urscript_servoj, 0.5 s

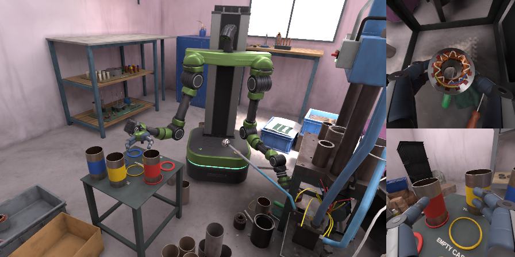R joints 43 16 103 92 -93 34, 625 -424 529, 98 18 -5, 18 -98 -6, 82, tips 0 -50 146, 12 50 147, -12 49 147. L joints 25 -11 103 2 -49 111, 446 477 172, 9 68 -73, 89 -39 -25, 61, tips 0 40 145, 12 -39 147, -12 -38 147. Torso joints 10. Base. Camera 1541 -83 1119, -89 -7 -45, -10 99 4
servoj([0.7486, 0.2876, 1.7922, 1.6024, -1.6174, 0.5905]) # right
rq_move(88) # right
set_thumb([0.000, -0.050, 0.146]) # right
set_index([0.012, 0.050, 0.147]) # right
set_middle([-0.012, 0.049, 0.147]) # right
servoj([0.4360, -0.1843, 1.7991, 0.0337, -0.8479, 1.9304]) # left
rq_move(131) # left
set_thumb([0.000, 0.040, 0.145]) # left
set_index([0.012, -0.039, 0.147]) # left
set_middle([-0.012, -0.038, 0.147]) # left
set_torso([0.010])
set_base([0.000, 0.000, 0.0000])

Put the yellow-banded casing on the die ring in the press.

servoj([0.7643, 0.4843, 1.5069, 1.5368, -1.5826, 0.4544]) # right
rq_move(86) # right
set_thumb([0.000, -0.051, 0.146]) # right
set_middle([-0.012, 0.050, 0.147]) # right
servoj([0.0621, -0.2122, 2.1957, -0.1168, -1.3175, 1.8737]) # left
rq_move(161) # left
set_thumb([0.000, 0.003, 0.133]) # left
set_index([0.012, -0.009, 0.140]) # left
set_middle([-0.012, -0.008, 0.140]) # left
set_base([0.000, 0.000, -0.0001])
